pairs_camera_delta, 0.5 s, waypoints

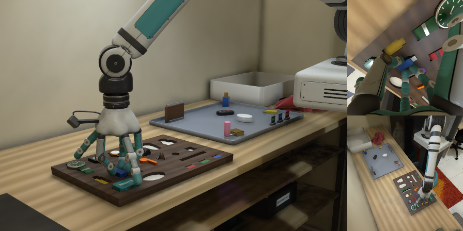R -129 124 1003, 0 97 24, 69 -17 70, 19, tips 0 -17 146, 113 -37 129, 11 14 146, -10 14 146, -108 -36 133. Base. Camera 1179, -1 -97 -24

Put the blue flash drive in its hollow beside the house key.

position x=+0 y=+0 z=+0 grip=+4 thumb thumb_x=+0 thumb_y=-2 thumb_z=+0 index index_x=+0 index_y=+0 index_z=+0 middle middle_x=+1 middle_y=+1 middle_z=+1 ring ring_x=-1 ring_y=+2 ring_z=+0 little little_x=-1 little_y=+0 little_z=+1
